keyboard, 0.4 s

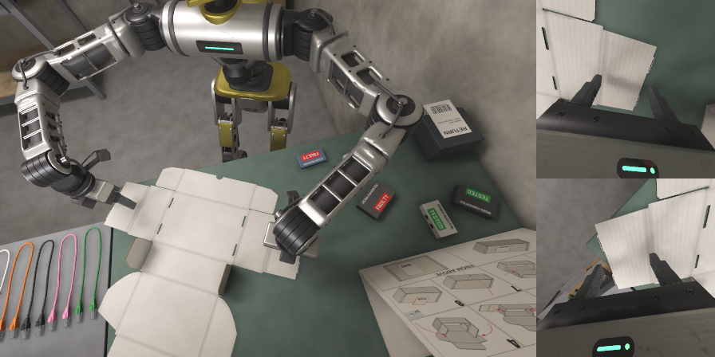R -477 611 213, 5 100 -1, 96 -5 -26, 80. L 3 610 84, -5 100 1, 96 5 -26, 80. Base. Camera 641, -7 91 40, 100 8 0

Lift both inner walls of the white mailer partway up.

R> d9 f14 s2 L> a9 f15 w2
